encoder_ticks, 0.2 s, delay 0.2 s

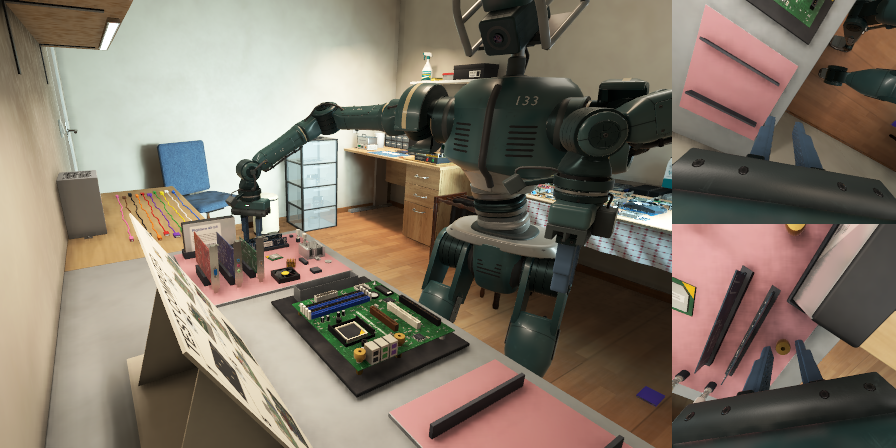R joints 40 90 -71 75 -81 61 -46, 312 -635 30, 0 0 -100, 48 -88 0, 32. L joints 121 52 -126 118 -78 73 -31, 397 228 196, -1 0 -100, -100 -1 0, 26. Torso joints 419. Base. Camera 1000 319 443, -71 -63 -31, -66 75 1
2508,3072,1239,2904,1123,2738,1528,32,3427,2637,618,3392,1166,2877,1697,26,419,0,0,2048

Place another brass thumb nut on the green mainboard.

2506,3069,1239,2901,1122,2737,1523,12,3427,2637,618,3392,1166,2877,1697,26,419,0,0,2048
